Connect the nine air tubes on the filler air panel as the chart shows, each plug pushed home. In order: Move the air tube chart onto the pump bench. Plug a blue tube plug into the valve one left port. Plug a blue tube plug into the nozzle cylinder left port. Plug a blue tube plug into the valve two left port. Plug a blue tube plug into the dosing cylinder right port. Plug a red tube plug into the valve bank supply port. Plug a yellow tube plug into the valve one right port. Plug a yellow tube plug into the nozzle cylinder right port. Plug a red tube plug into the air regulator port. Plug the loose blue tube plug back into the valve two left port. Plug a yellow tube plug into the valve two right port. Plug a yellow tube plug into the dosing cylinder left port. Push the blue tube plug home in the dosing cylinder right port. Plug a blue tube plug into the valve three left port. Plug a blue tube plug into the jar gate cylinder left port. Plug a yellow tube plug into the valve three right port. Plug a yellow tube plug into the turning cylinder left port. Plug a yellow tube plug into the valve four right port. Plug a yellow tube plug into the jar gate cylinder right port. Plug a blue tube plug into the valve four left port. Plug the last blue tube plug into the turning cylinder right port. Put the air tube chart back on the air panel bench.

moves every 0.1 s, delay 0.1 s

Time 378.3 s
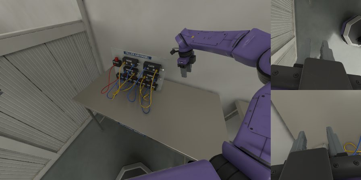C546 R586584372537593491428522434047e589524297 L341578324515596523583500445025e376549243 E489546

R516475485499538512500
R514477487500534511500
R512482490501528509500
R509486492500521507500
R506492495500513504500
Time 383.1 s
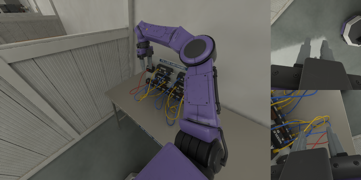C542 R523575391519597482418505443047e554526328 L318580239503596527599500488025e386550183 E462542

B456500504
B448500504
B441500504
B435500503
B430500503
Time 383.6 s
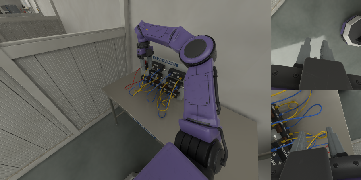C542 R523574391518597482418505443047e553526330 L318580239503596527599500488025e384550186 E462542

B427500503
B425500503
B425499503
B427499503
B431499502
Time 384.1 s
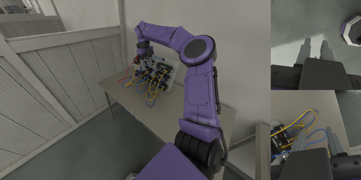C542 R523574391518597482418505443047e552526331 L318579239503596527599500488025e383550187 E462542

B436500500
B442500500
B449500501
B458500502
B468500501
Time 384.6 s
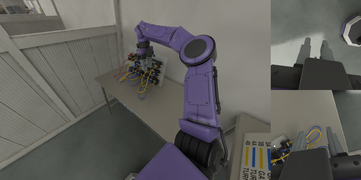C542 R522574391518597482418505443047e552526330 L318579239503596528599500488025e383550186 E462542

B478500501
B489500500
B497500497
B500500489
B500500480
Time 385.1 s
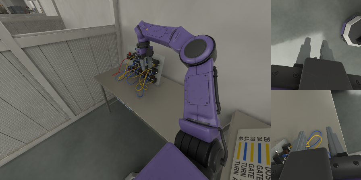C542 R523574391518597482418505443047e554526328 L318579239503596528599500488025e385550183 E462542

R502500500 L501499501 B500500470
B500500462
B500500454
R502501501 L501500502 B500500447
R501501501 B501500440
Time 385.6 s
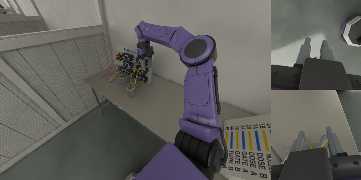C542 R523574391518597482418505443047e552526329 L318579240503596527599500488025e386550182 E462542

L500500502 B500500433
R502500500 B500500428
L502499501 B500500422
B500500418
R501500500500501500500 L501500501 B500500414
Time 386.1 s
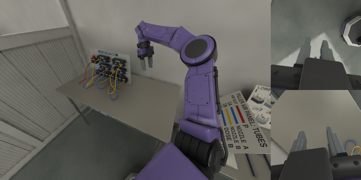C542 R523574391518597482418505443047e552526329 L318579240503596527599500488025e387550180 E462542

L500500501 B500500412
B501500411
R501499499 B500500410
B500500410
B500500410
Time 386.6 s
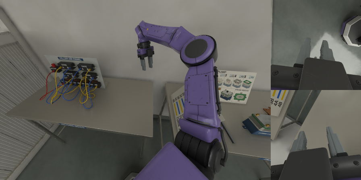C542 R523574391518597482417505444047e552526329 L318580240503596527599500488025e387550180 E462542

B501500413
R500500500 B500500416
B500500421
B500500425
B500500431
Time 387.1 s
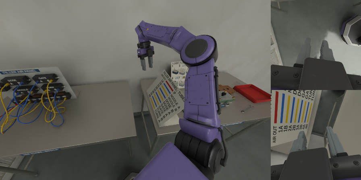C542 R523574391518597482417505444047e552526329 L318579240503596527599500488025e386550181 E462542

B500500437
L500500498 B500500445
R499499499 B500500452
B500500460
R498499499 B500500469
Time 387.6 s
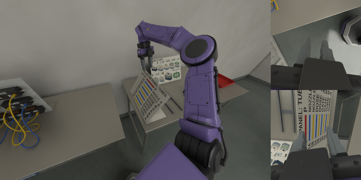C542 R523574391518597482417505444047e553526328 L318579240503596527599500488025e386550182 E462542

R498500499500499500500 L500500498 B500500478
B500500487
R498500500 L499500497
hold
L499500498
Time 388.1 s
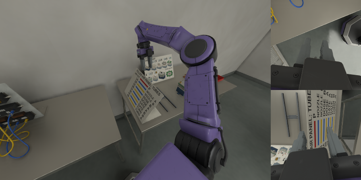C542 R523574391518597482418505443047e555526328 L318579240503596527599500488025e385550183 E462542

hold
hold
hold
R503506504499501504500
R506512508498502509500
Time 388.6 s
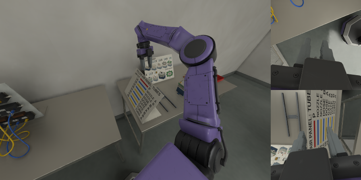C542 R523574391518597482418505443047e554526328 L318579239503596527599500488025e385550183 E462542

R510523516497505517500
R515532523497507524500
R519541530496510531500
R521546534496512535500
R519550533497514536500
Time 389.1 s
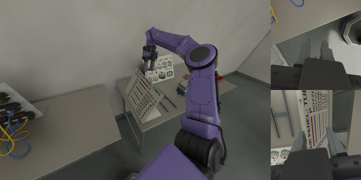C542 R527584398492597478416481449047e563534333 L318579239503596527599500488025e386550184 E462542

R515552529498514533500
R504551518499511525500
R493548507
R485543498500504508500
R482537494
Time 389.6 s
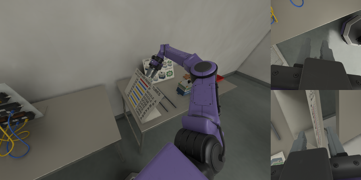C542 R529603406457587478421451462047e575551337 L318579239503596527599500488025e385550183 E462542

R483531493
R486526494500500501460
R491518496500500500460
R495510497500500500462
hold
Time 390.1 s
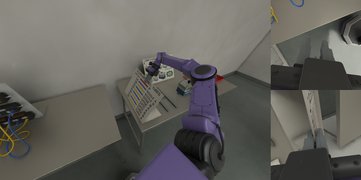C542 R524613404455586478422450463007e578555338 L318579239503596527599500488025e385550183 E462542

hold
hold
hold
R500495501
R499486500
R496473496500499500500
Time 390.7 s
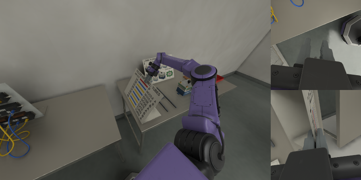C542 R524613404455587479422450463007e578555338 L318579239503596527599500488025e385550184 E462542

R491462490500497500500
R481464476500494501500
R471472462500491501500e510486490
R462484452500488501500e511489490
R458491446500486501500
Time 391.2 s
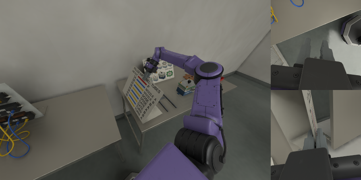C542 R518603397457587476424451458007e579551336 L318579239503596527599500488025e385550183 E462542

R456496444500486501500
R455496443499486501500
R455497442499486501500
R455497442499485500500
R455497442499485500500
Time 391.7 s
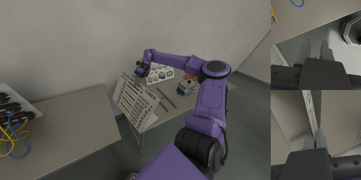C542 R502601376461587469433450445007e582548333 L318579239503596527599500488025e385550183 E462542

R455497443499485500500
R454497443499485501500
R455497443499485501500
R457498446499486501500
R461498450499487500500
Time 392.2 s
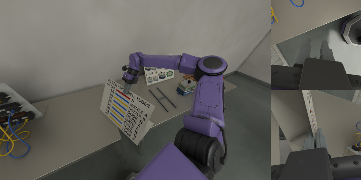C542 R485600355468587462444450433007e576544334 L318579239503596527599500488025e385550183 E462542

R468498459499490500500
R476499468499492500500
R485499480
hold
R497499496500499501500
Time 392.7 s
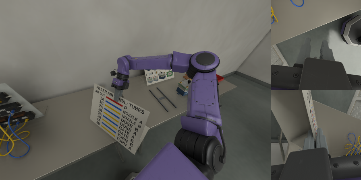C542 R475600342473587458452450427007e568541335 L318580239503596527599500488025e386550183 E462542

Re499497499
hold
hold
hold
hold
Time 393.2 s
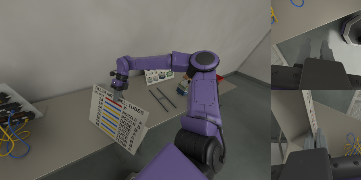C542 R474600341473587458453450427007e567540335 L318580239503596527599500488025e385550183 E462542

B500500504
B500500512
B500500523
R499498499499500500500 L499500498 B500500534
L499500497 B500500543
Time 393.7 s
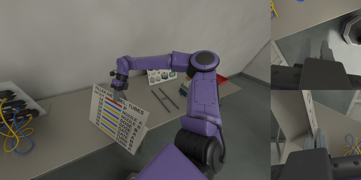C542 R474600341473587458453450427007e568540334 L318579239503596527599500488025e385550184 E462542

L499500497 B500500552
R499499499 L500500497 B500500559
B500500566
B500500572
L500500498 B500500578
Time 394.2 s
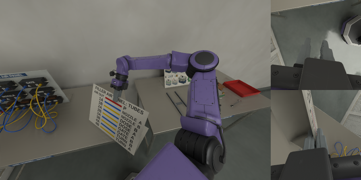C542 R474600341473587458453450427007e569540334 L318580239503596527599500488025e385550186 E462542

B500500583
R499499498 B500500586
B500500588
B500500589
L501499499 B500500589
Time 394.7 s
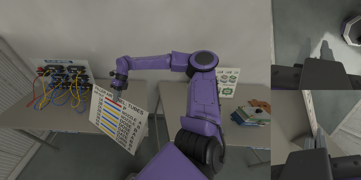C542 R474600341473587458453450427007e570540333 L318580238503596527599500488025e385550187 E462542

B500500587
B500500585
R501498500500500501500 B500500582
B500500578
B500500571
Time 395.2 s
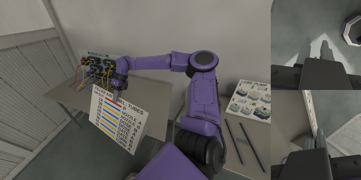C542 R474600341473587458453450427007e570540334 L318580238503596527599500488025e385550186 E462542

B500500564
L501499501 B500500557
B500500550
R502500501 B500500541
L501500501 B500500531
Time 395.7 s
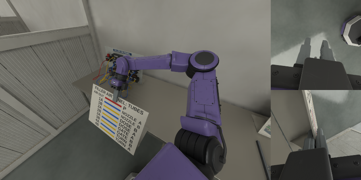C542 R474600341473587458453450427007e568540335 L318580239503596527599500488025e385550185 E462542

L501500501 B500500521
R502499500 L501500502 B500500511
L501500503 B502500503
R502499500 B508500500
R501499501 B518500500
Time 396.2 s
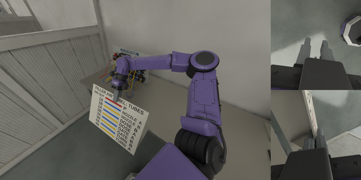C542 R474600341473587458453450427007e567540335 L318580239503596528599500488025e385550183 E462542

B527500501
L497502503 B536500502
B544500503
B552500503
B559500504
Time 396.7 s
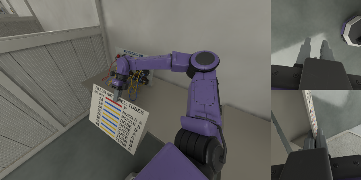C542 R474600341473587458453450427007e569540333 L318580239503596527599500488025e387550182 E462542

B565500504
B569500505
B572501505
B575501505
B577500504
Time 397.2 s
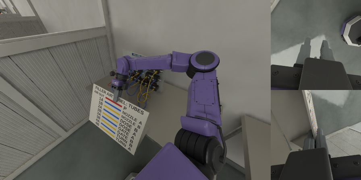C542 R474600341473587458453450427007e570540332 L318580239503596527599500488025e388550181 E462542

B577500502
B575500505
B573501506
B570501505
B565500504
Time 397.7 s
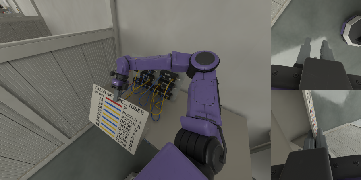C542 R474600341473587458453450427007e570540332 L318580239503596527599500488025e388550180 E462542

B559500501
B552500502
B545500504
B537500503
B529500502
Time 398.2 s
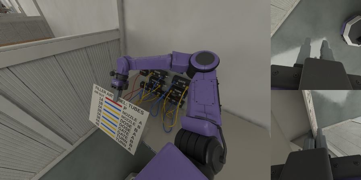C542 R474601341473587458453450427007e569540333 L318580239503596527599500488025e387550181 E462542

B520500501
B510500501
hold
hold
hold
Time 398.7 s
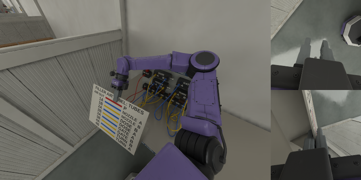C542 R474600341473587458453450427007e567540335 L318580239503596527599500488025e386550183 E462542

hold
hold
hold
hold
hold
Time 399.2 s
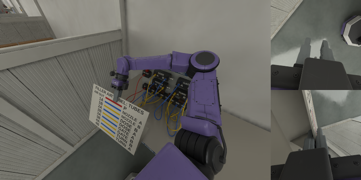C542 R474600341473587458453450427007e568540335 L318580239503596527599500488025e386550183 E462542

hold
hold
hold
R498501508499501500500
R496503517499503501500
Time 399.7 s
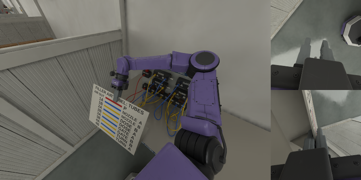C542 R474600341473587458453450427007e567540335 L318580239503596527599500488025e386550183 E462542

R492507531499505501500
R488511542499507501500
R485513552498509501500
R484515557498509501500
R485516558498510501500
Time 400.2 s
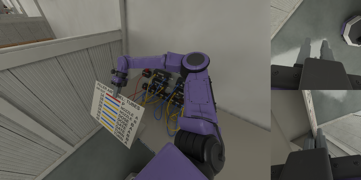C542 R470604354469586459448448432007e562542338 L318580239503596527599500488025e385550183 E462542

R488518555499509501500
R496520546
R504520537500504501500
R512516530
R518511526
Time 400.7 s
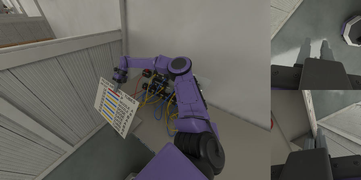C542 R468611373465585461443447437007e551548342 L318580239503596527599500488025e386550183 E462542

R521505525
R522502525
R522500526
R522499526500501501500
R523499526
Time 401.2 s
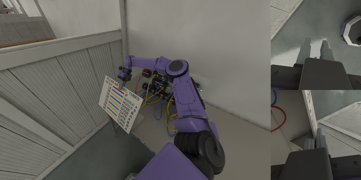C542 R475613382464585460443447438007e551552343 L318580239503596527599500488025e385550183 E462542

R522499526
R520501522
R516503518
R510502511
hold
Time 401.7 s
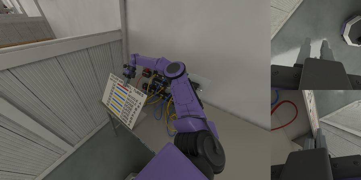C542 R482613391463584461443446438007e549555344 L318580239503596527599500488025e385550183 E462542

hold
hold
hold
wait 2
R503501503501500499500
R506500504502500498500
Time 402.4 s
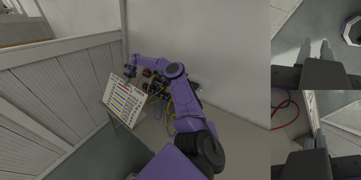C542 R483613392464584461443446438007e549555344 L318580239503596527599500488025e386550184 E462542

R509501506
R509501505502499498500
R507501504
hold
hold
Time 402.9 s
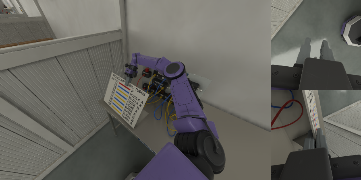C542 R486613394465586462442449437007e549555344 L318580239503596527599500488025e385550183 E462542

hold
R501501500501500500523
hold
hold
R500500500500500500500
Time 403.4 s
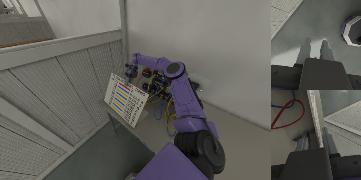C542 R486614394466586463442450436030e550555344 L318580239503596527599500488025e385550183 E462542

R500498500
R502492503
R506483507
R511473512
R513465512500500499500
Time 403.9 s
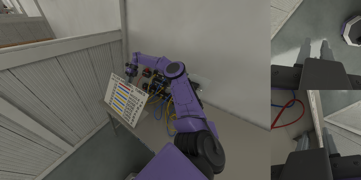C542 R487611395466586463442450436030e549555344 L318580239503596527599500488025e386550183 E462542

R510463499501499496500
R504463482503498493500
R496468461504497489500e519461484
R491472447505497486500e521457480
R488475437505497485500e517458478
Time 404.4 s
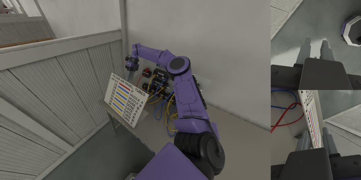C542 R489598391472590465439456434030e550548341 L318580239503596527599500488025e385550183 E462542

R486478434506497484500
R487480435505497484500
R487481440505497485500
R490484450504498487500
R492488461503499490500
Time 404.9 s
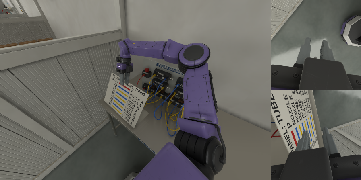C542 R484590368492595471435473429030e555533333 L318579239503596527599500488025e385550184 E462542

R495492475
hold
hold
hold
hold
